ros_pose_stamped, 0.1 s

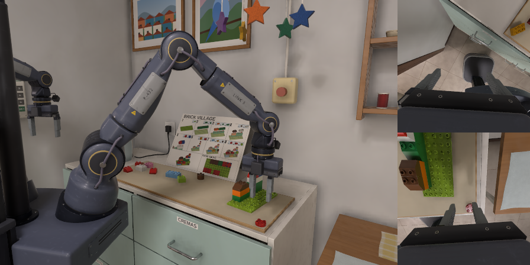R 216 -627 82, 0 0 -100, -41 -91 0, 40. L 358 259 213, 0 0 -100, 0 -100 0, 110. Base. Camera -544 -595 400, 96 21 -17, 21 -98 0
right_pose: {position: {x: 0.2162, y: -0.6267, z: 0.0819}, orientation: {x: 0.978, y: -0.207, z: 0.001, w: 0.000}}
right_gripper: {position: 0.0402}
left_pose: {position: {x: 0.3579, y: 0.2590, z: 0.2127}, orientation: {x: -1.000, y: 0.000, z: 0.001, w: 0.001}}
left_gripper: {position: 0.1100}
base: {forward: 0.0000, left: 0.0000, turn_left: 0.000}

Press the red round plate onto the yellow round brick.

right_pose: {position: {x: 0.1818, y: -0.6281, z: 0.0651}, orientation: {x: 0.980, y: -0.200, z: -0.002, w: 0.001}}
left_pose: {position: {x: 0.3580, y: 0.2590, z: 0.2126}, orientation: {x: -1.000, y: 0.000, z: 0.000, w: 0.000}}
